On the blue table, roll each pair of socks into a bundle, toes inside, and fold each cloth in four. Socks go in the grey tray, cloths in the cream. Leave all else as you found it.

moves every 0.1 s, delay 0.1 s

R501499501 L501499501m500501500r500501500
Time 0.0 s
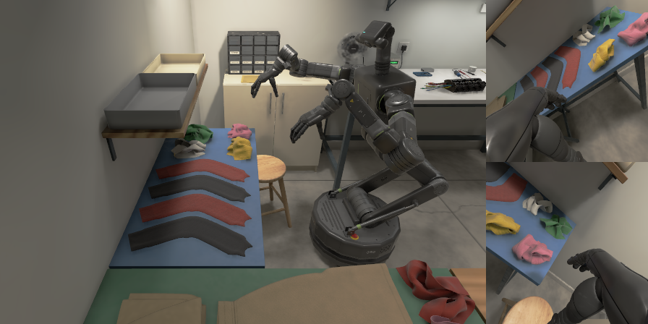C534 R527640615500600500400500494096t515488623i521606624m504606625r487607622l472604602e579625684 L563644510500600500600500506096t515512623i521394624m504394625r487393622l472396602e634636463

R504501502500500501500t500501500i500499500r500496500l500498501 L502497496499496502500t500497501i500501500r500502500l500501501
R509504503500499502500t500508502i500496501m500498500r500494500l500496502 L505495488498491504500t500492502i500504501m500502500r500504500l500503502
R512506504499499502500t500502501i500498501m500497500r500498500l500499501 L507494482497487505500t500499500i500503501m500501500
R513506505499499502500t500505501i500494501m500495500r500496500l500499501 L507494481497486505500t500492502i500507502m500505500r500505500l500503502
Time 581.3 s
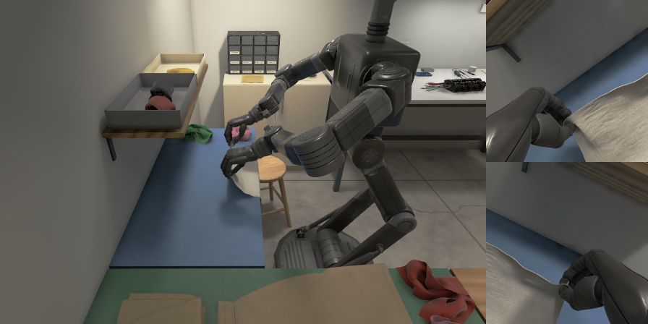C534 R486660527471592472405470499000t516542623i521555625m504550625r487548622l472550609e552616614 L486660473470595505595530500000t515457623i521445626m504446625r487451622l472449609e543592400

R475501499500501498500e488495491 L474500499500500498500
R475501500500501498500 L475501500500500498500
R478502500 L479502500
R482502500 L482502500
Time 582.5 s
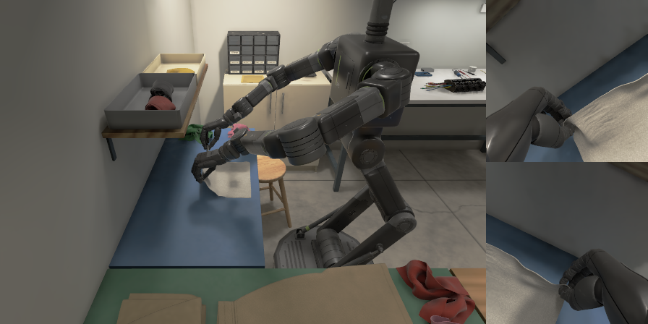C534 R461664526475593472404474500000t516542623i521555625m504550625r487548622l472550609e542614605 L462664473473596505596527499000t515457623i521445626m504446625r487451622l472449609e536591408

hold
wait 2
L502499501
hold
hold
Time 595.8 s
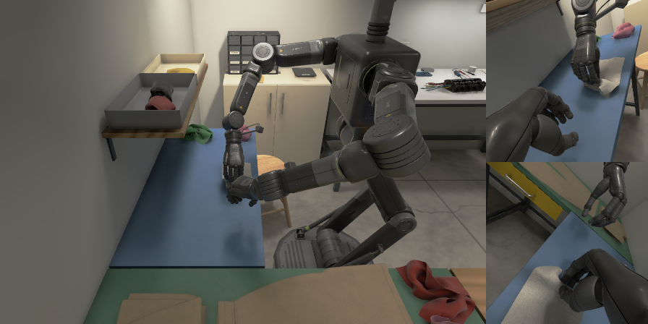C534 R495674483500600496505496400000t516542622i520557625m504558625r487554622l472556609e520582564 L502661436499596528572520433022t515472625i521435625m504434626r487434622l472432609e574575376

R501495501t501508497m501496499r500499500l500498500e500498501
Ri500493498e500500499
Rr500499500
hold
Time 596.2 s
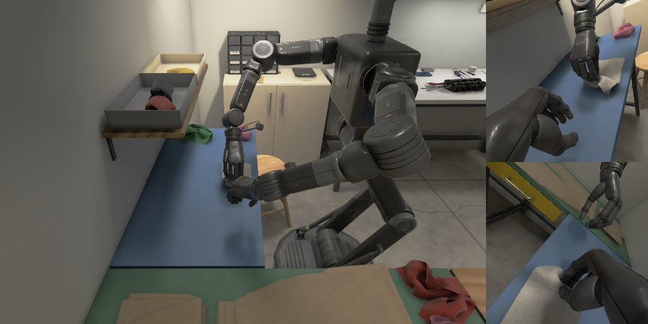C534 R495672483501600495505495400000t516542623i521557625m504557625r487553622l472555609e520580566 L502661436499596528572520433022t515472625i521435625m504434626r487434622l472432609e574575376

Rt500509497r500499500
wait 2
R500486506498500500500m500496498l500499500
R499472512497501500500
R498466515497501500500
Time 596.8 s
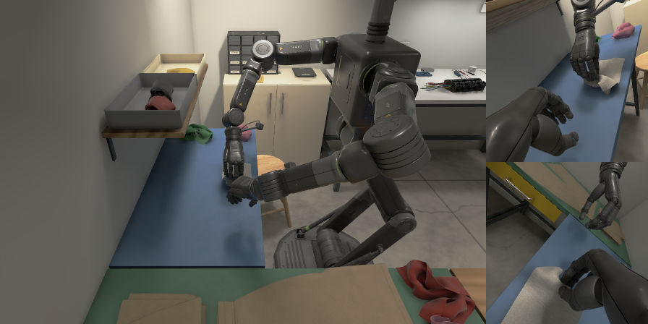C534 R495670484501600494505494400000t516542623i521557625m505558625r487552622l472554609e520579567 L502661436499596528572520433022t515472625i521435625m504434626r487434622l472432609e574575376

R499467514496502500500
R500468516495504500500
R500468518494505500500
R500468519493506500500
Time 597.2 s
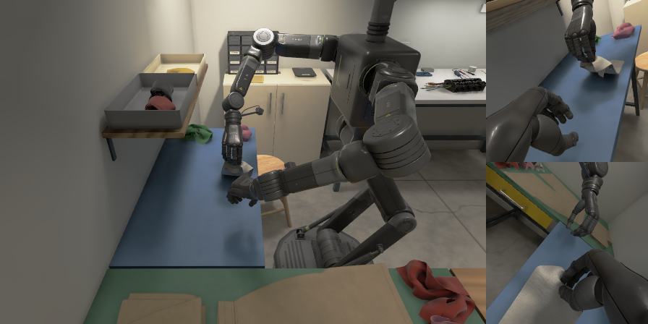C534 R494656490500599488502488401000t516542623i521557625m504557625r487552622l472553609e521569578 L502661436499596528572520433022t515472625i521435625m504434626r487434622l472432609e574575376

R500468519493507500500
R500469519494507500500
R500470518494507500500
R500475515494509501500
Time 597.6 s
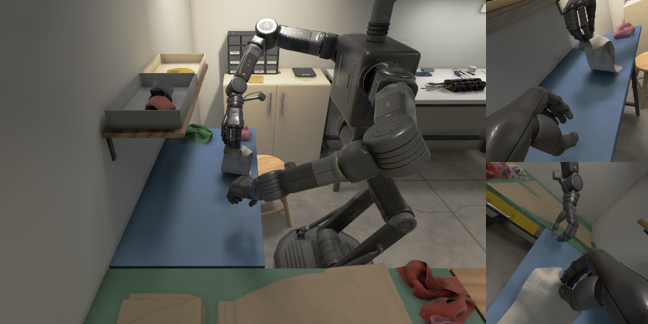C534 R494643498498598479492479403000t516542623i521557625m504557625r487552622l472553609e525562591 L502661436499596528572520433022t515472625i521435625m504434626r487434622l472432609e574575376

R500481512494511501500
R500484510495513501500
R500483509495513502500
R500483509495513502500
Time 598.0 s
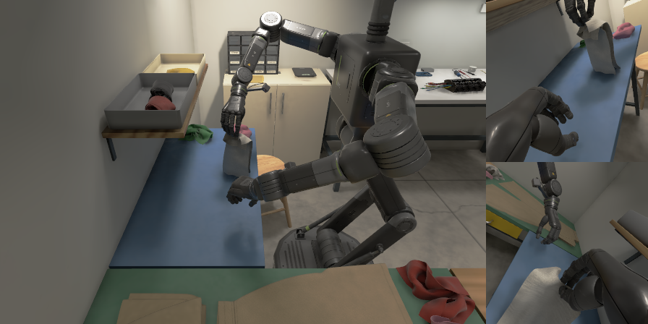C534 R493634503492595471477470407000t516542623i521557625m504557625r487552622l472553609e530557600 L502661436499596528572520433022t515472625i521435625m504434626r487434622l472432609e574575376

R500484510495513502500
R500483510495513502500
R500483509495513502500
R500484509495513502500
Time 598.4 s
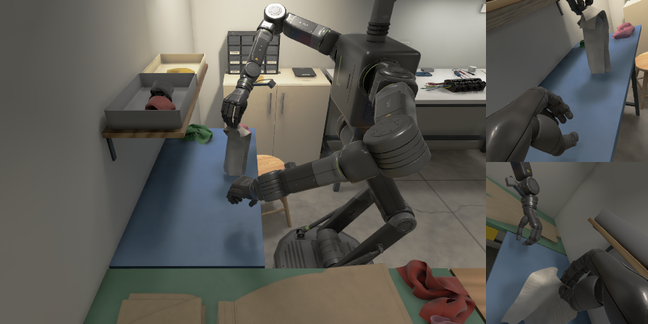C534 R492627506483593466460462416000t516542623i521557625m504557625r487552622l472553609e534550604 L502661436499596528572520433022t515472625i521435625m504434626r487434622l472432609e574575376

R500484509496513502500
R498482513498514500500
R496480516500515499500
R496480518502516498500
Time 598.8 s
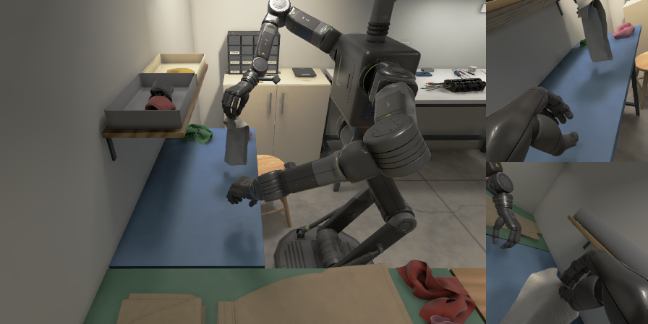C534 R491620510475590465445457428000t516542623i521557625m504557625r487552622l472553609e538542605 L502661436499596528572520433022t515472625i521435625m504434626r487434622l472432609e574575376

R496481518502516498500e514470492
R496480518502516498500e515475495
R496481518502516498500e515476494
R496481518502516498500e515476492
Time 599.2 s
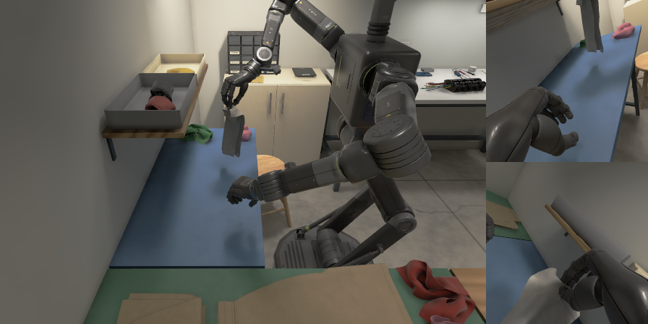C534 R489612518470592474428460443000t515542623i521557625m504557625r487552622l472553609e544530603 L502661436499596528572520433022t515472625i521435625m504434626r487434622l472432609e574575376

R495480518502516498500e515478493
R495480518502516498500e515480493
R496482517502515498500e513483494
R498489511501509499500
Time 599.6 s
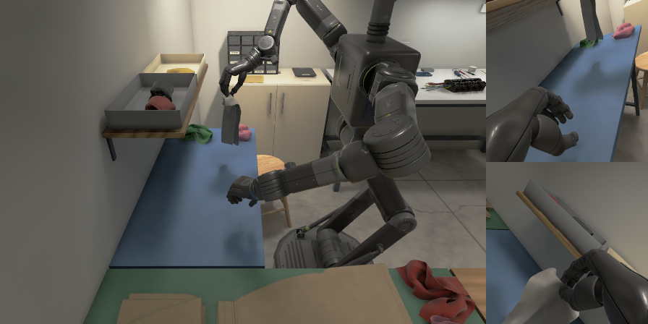C534 R486604526468593484415464461000t515542623i521557625m504557625r487552622l472553609e551521600 L502661436499596528572520433022t515472625i521435625m504434626r487434622l472432609e574575376

hold
R500499502
hold
hold
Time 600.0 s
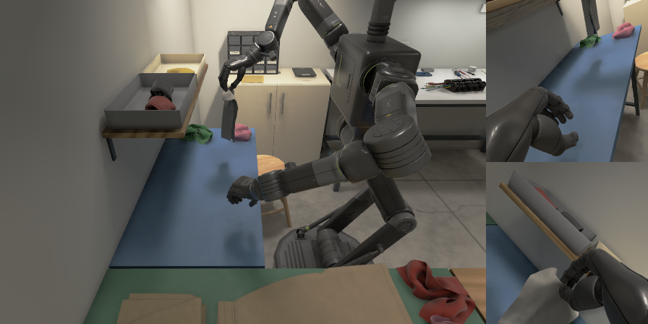C534 R485601528468594488412465467000t515542623i521557625m504557625r487552622l472553609e553518599 L502661436499596528572520434022t515472625i521435625m504434626r487434622l472432609e574575376

hold
hold
hold
hold
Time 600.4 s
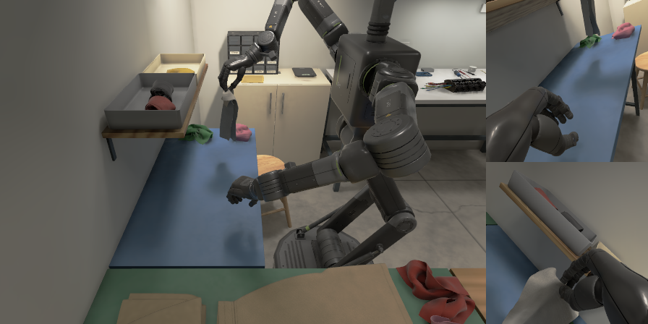C534 R485601528468594488412465467000t515542623i521557625m504557625r487552622l472553609e553518599 L502661436499596528572520433022t515472625i521435625m504434626r487434622l472432609e574575376

hold
hold
hold
hold
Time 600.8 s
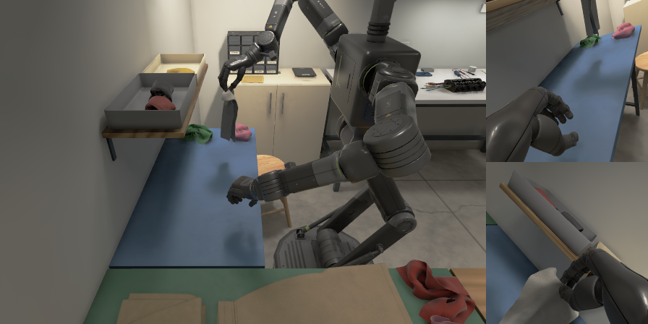C534 R485601528468594488412465467000t515542623i521557625m504557625r487552622l472553609e553518599 L502661436499596528572520433022t515472625i521435625m504434626r487434622l472432609e574575376

hold
hold
hold
hold
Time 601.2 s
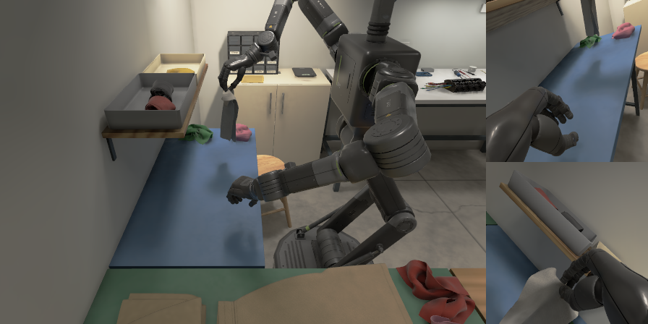C534 R485601528468594488412465467000t515542623i521557625m504557625r487552622l472553609e553518599 L502661436499596528572520433022t515472625i521435625m504434626r487434622l472432609e574575376

hold
hold
hold
hold
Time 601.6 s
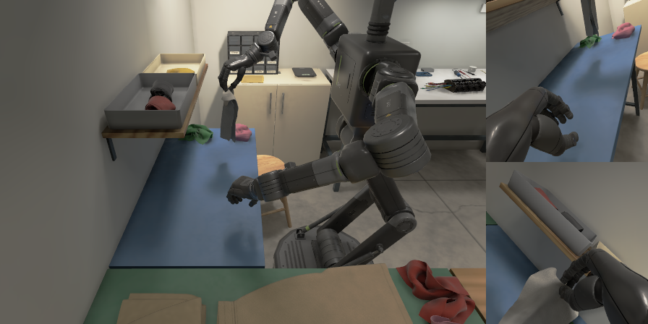C534 R485601528468594488412465467000t515542623i521557625m504557625r487552622l472553609e553518599 L502661436499596528572520433022t515472625i521435625m504434626r487434622l472432609e574575376

hold
hold
hold
hold
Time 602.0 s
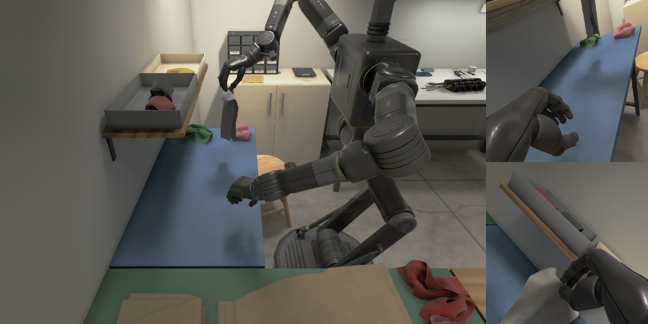C534 R485601528468594488412465467000t515542623i521557625m504557625r487552622l472553609e553518599 L502661436499596528572520433022t515472625i521435625m504434626r487434622l472432609e574575376

hold
hold
hold
hold
R499486513500503500500e511499512
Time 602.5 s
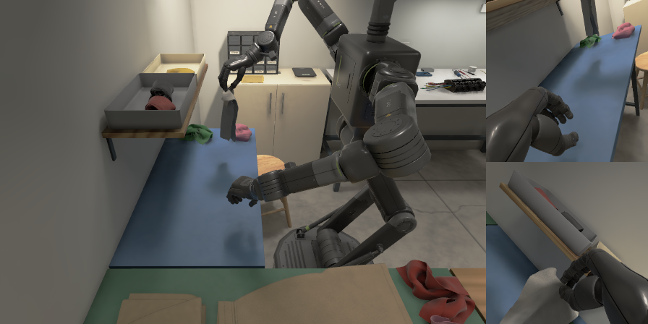C534 R485601528468594488412465467000t515542623i521557625m504557625r487552622l472553609e553518599 L502661436499596528572520433022t515472625i521435625m504434626r487434622l472432609e574575376

R496472525500505500500e521500525
R496465530500505500500e525502530
R496465530500505500500e523506529
R496467529500506500500e519510528
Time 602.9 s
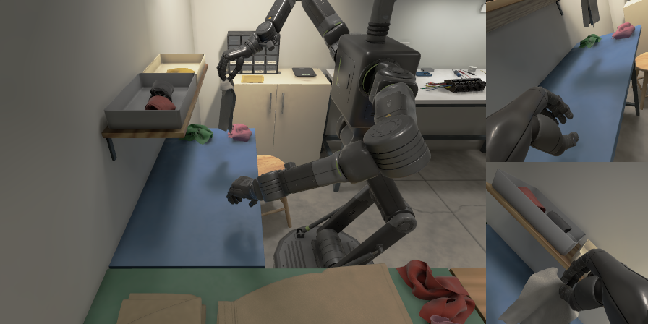C534 R484593535467594489411465471000t515542623i521557625m504557625r487552622l472553609e560518608 L502661436499596528572520434022t515472625i521435625m504434626r487434622l472432609e574575376

R495467529500506500500e516515528
R495467529500505500500e513518527
R495467529500505500500e510521525
R495467529500505500500e506523521
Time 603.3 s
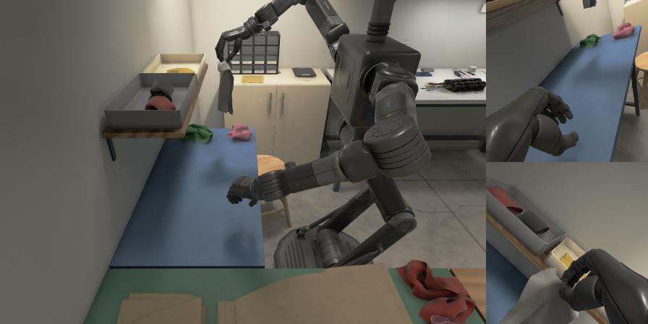C534 R481577549466594492408465480000t515542623i521557625m504557625r487552622l472553609e567525620 L502661436499596528572520433022t515472625i521435625m504434626r487434622l472432609e574575376

R495468530501506500500e504521517
R495467530501506500500e506511511
R495468528500506500500e505506507
R493472525500506500500e501506505
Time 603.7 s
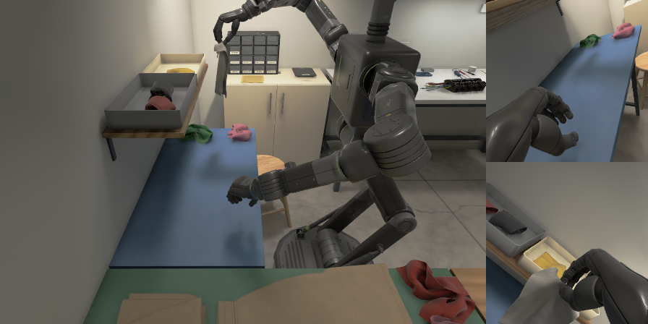C534 R479563562466594495407466487000t515542623i521557625m504557625r487552622l472553609e570532628 L502661436499596528572520433022t515472625i521435625m504434626r487434622l472432609e574575376

R491478523500506500500
R489481523500506500500
R489480522500506500500i500493498
R489480523500506500500
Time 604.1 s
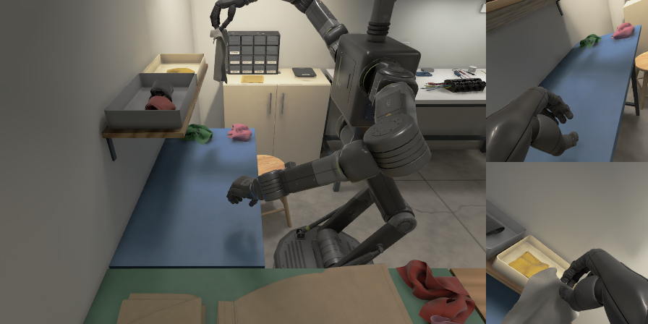C534 R476554571466594498406466495000t515542623i521557625m504557625r487552622l472553609e570534629 L502661436499596528572520433022t515472625i521435625m504434626r487434622l472432609e574575376

R490480522500506501500r500499500
R490481522501506501500t501510496m500495498
R488482521501506500500
R484489513e494493491
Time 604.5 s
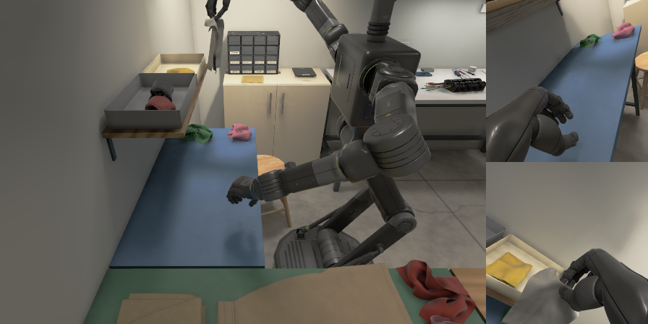C534 R470545582466594501406466504000t515542623i521556625m504557625r487552622l472553609e569532627 L502661436499596528572520433022t515472625i521435625m504434626r487434622l472432609e574575376

R480497504e490494490
R478500500500500501500e487497490
R477501500e486498490
R477501501
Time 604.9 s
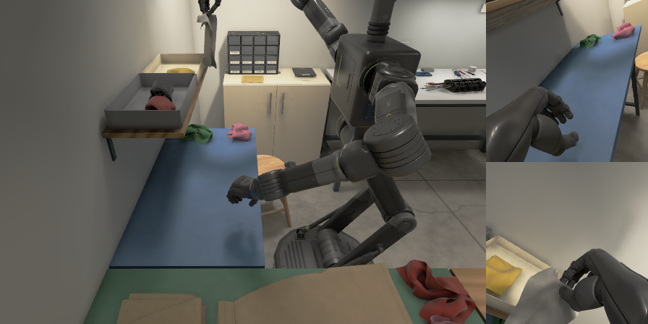C534 R462542585466594502406466507000t515542623i521556625m504557625r487551622l472553609e565530623 L502661436499596528572520433022t515472625i521435625m504434626r487434622l472432609e574575376

R478501500
R479500500
R479501501
R480504501
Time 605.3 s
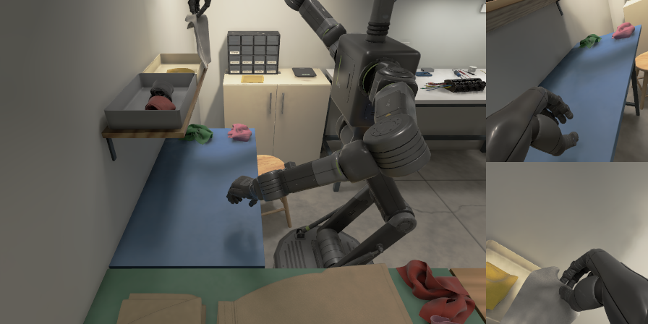C534 R452543585466594502406466507000t515542623i521556625m504557625r487551622l472553609e558530618 L502661436499596528572520433022t515472625i521435625m504434626r487434622l472432609e574575376

R481507500500500501500
R481509501
R481509501500500502500
R482509501e489503490
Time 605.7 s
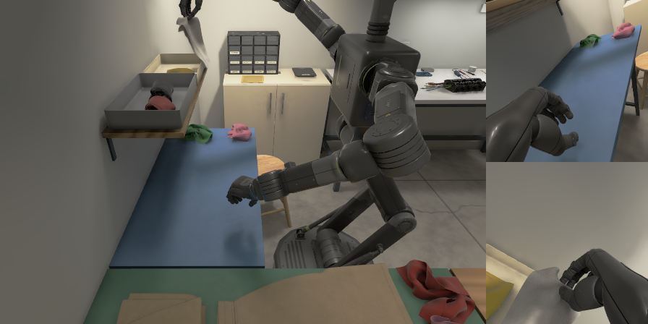C534 R442546585466594502406466506000t515542623i521556625m504557625r487551622l472553609e551531613 L502661436499596528572520433022t515472625i521435625m504434626r487434622l472432609e574575376

R482509501500500502500
R482509501
R482509500
R482510500500501502500
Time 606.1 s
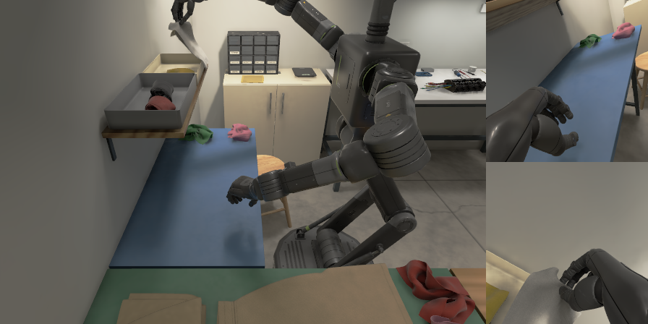C534 R434551585464593502407464506000t515542623i521556625m504557625r487551622l472553609e546534609 L502661436499596528572520434022t515472625i521435625m504434626r487434622l472432609e574575376

R482512501
R482514502500500502500
R482513501500500503500
R483513501
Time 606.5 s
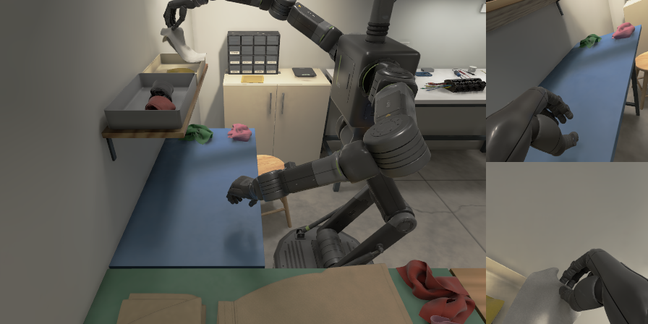C534 R425556585462592502408462507000t515542623i521556625m504557625r487551622l472553609e540538605 L502661436499596528572520433022t515472625i521435625m504434626r487434622l472432609e574575376

R484512500500500502500
R486512501500500502500
R489510501
R491509501500500502500
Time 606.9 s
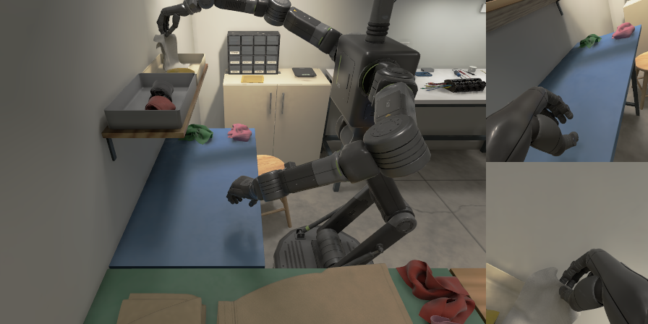C534 R417562585459591503409459507000t515542623i521556625m504557625r487551622l472553609e535543600 L502661436499596528572520433022t515472625i521435625m504434626r487434622l472432609e574575376

R491508500
R491509500500500502500
R492509500500500502500
R495510501e496504495
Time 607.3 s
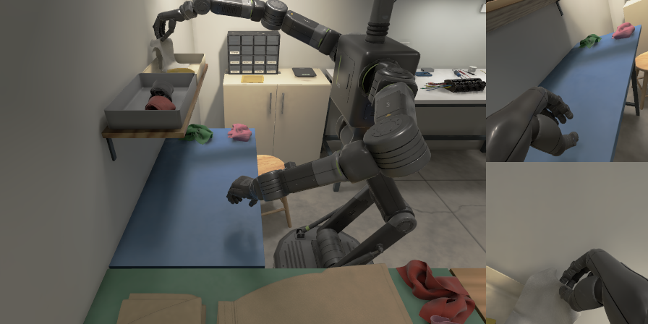C534 R413566585457590503410457507000t515542623i521556625m504557625r487551622l472553609e532546597 L502661436499596528572520433022t515472625i521435625m504434626r487434622l472432609e574575376

R497511501
R499511501
R500511501
R501506501
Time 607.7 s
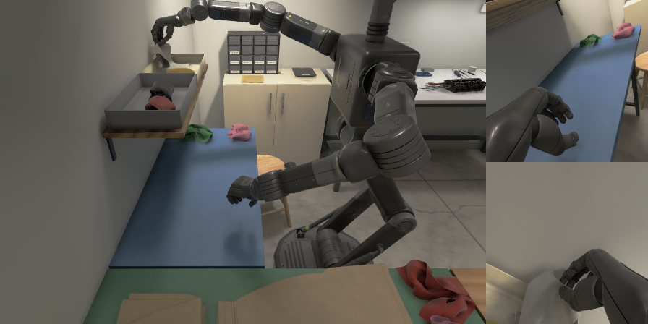C534 R410572584457590503410456507000t515542623i521556625m504557625r487551622l472553609e530548596 L502661436499596528572520433022t515472625i521435625m504434626r487434622l472432609e574575376

R501502501
hold
hold
hold
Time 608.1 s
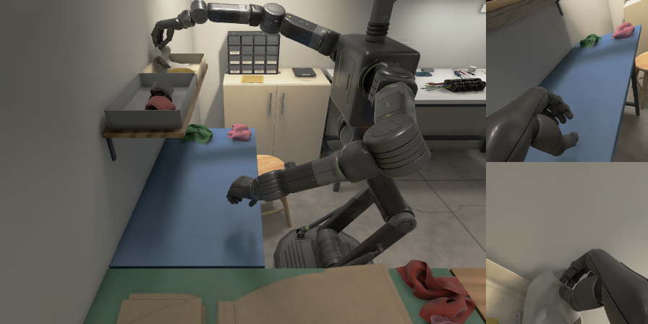C534 R410574584457590503410456507000t515542623i521556625m504557625r487551622l472553609e530549596 L502661436499596528572520433022t515472625i521435625m504434626r487434622l472432609e574575376

hold
R502498501
hold
R502498502
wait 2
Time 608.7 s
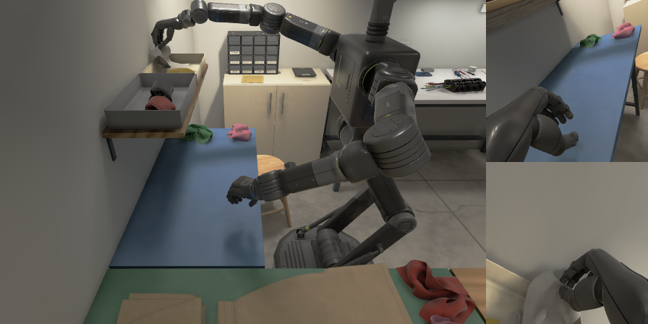C534 R410573585457590503410456507000t515542623i521556625m504557625r487551622l472553609e530549596 L502661436499596528572520433022t515472625i521435625m504434626r487434622l472432609e574575376

hold
R508489501500499499500
R514480500
R518475500500498498500
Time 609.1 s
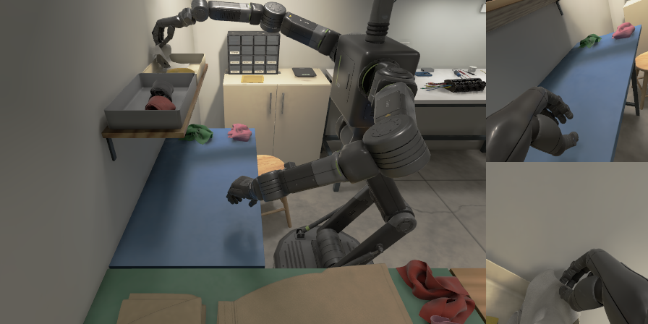C534 R411572585457590503410457506000t515542623i521556625m504557625r487551622l472553609e531548597 L502661436499596528572520433022t515472625i521435625m504434626r487434622l472432609e574575376

R518476501500498498500
R517480501500498498500
R516485501500498497500
R515486500500497497500
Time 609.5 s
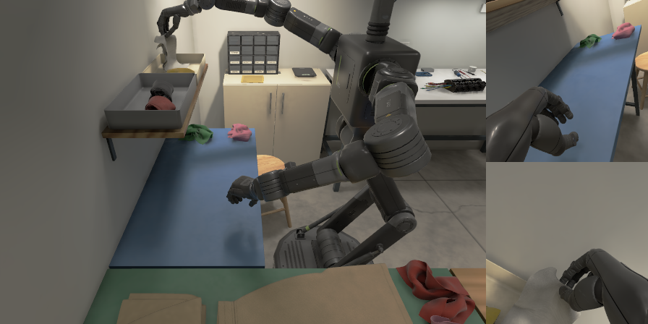C534 R418562585459591502409459504000t515542623i521556625m504557625r487551622l472553609e536543602 L502661436499596528572520433022t515472625i521435625m504434626r487434622l472432609e574575376

R516486501500497497500e509490506
R517486501499498497500
R517487501499498497500
R516492501
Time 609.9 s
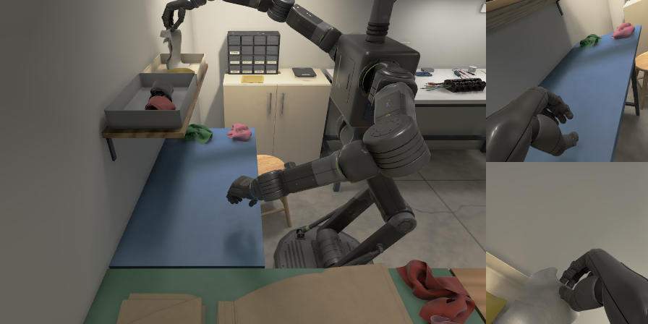C534 R426556584464593500407464500000t515542623i521556625m504557625r487551622l472553609e539539605 L502661436499596528572520433022t515472625i521435625m504434626r487434622l472432609e574575376

R515496501500499498500
R515498501500499498500
R515498500500499498500
R516498500500499498500
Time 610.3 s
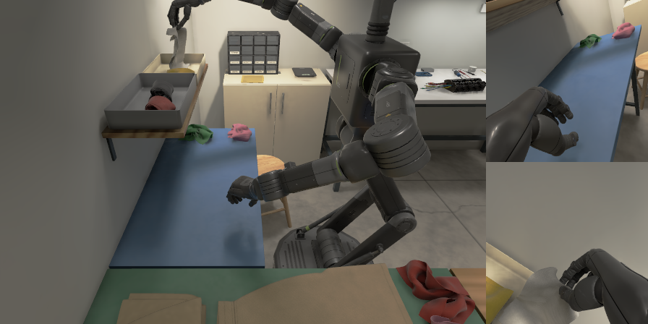C534 R432555584466594499406466499000t515542623i521556625m504557625r487551622l472553609e543537609 L502661436499596528572520433022t515472625i521435625m504434626r487434622l472432609e574575376

R516498501500499498500
R515498501500499498500
R514499501500500498500
R509499500500500498500
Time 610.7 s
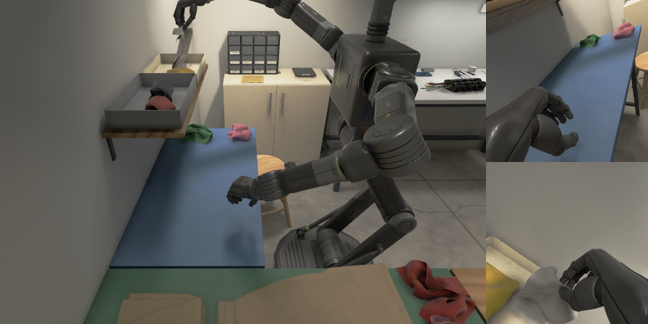C534 R438555584469595499405469497000t515542623i521556625m504557625r487551622l472553609e547536613 L502661436499596528572520433022t515472625i521435625m504434626r487434622l472432609e574575376

hold
hold
hold
hold
